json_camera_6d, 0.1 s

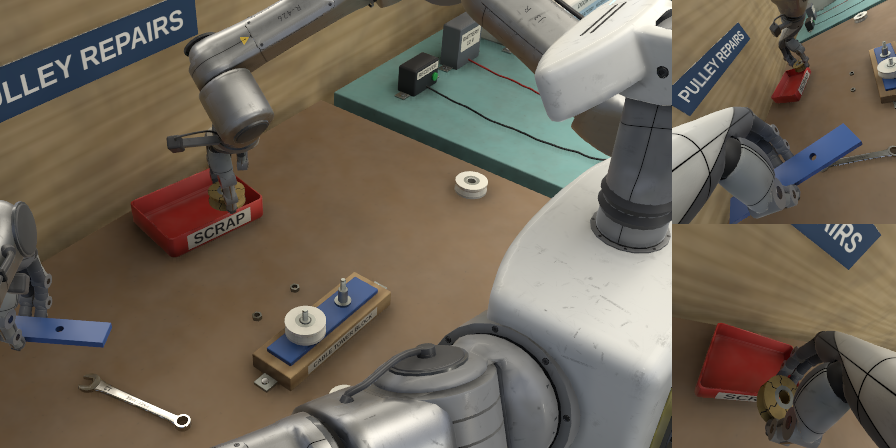R -168 -49 1295, 0 79 61, -24 -59 77, 45, tips 13 19 134, 26 80 135, 7 80 135, -11 46 60. L -353 115 958, -1 79 61, -8 61 -79, 27, tips 15 -29 134, 26 -72 135, 7 -73 135, -11 -47 60. Base. Camera 861, 1 -79 -61
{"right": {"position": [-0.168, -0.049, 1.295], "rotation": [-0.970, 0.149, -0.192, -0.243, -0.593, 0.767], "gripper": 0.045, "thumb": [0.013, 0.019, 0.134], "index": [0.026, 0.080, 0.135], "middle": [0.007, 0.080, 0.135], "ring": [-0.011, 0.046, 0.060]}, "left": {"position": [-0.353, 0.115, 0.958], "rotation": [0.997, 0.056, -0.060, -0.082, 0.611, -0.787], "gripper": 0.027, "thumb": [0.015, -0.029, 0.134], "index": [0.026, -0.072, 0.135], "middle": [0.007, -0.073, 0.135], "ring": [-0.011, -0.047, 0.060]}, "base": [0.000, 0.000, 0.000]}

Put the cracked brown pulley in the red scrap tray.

{"right": {"position": [-0.201, -0.071, 1.326], "rotation": [-0.999, -0.029, 0.026, 0.038, -0.618, 0.786], "gripper": 0.031, "thumb": [0.012, 0.030, 0.132], "index": [0.025, 0.075, 0.135], "middle": [0.007, 0.073, 0.134], "ring": [-0.011, 0.046, 0.061]}, "left": {"position": [-0.353, 0.114, 0.958], "rotation": [0.997, 0.055, -0.061, -0.082, 0.611, -0.787], "gripper": 0.013, "thumb": [0.016, -0.043, 0.131], "index": [0.025, -0.066, 0.133], "middle": [0.006, -0.067, 0.132], "ring": [-0.011, -0.047, 0.060]}, "base": [0.000, 0.000, 0.000]}
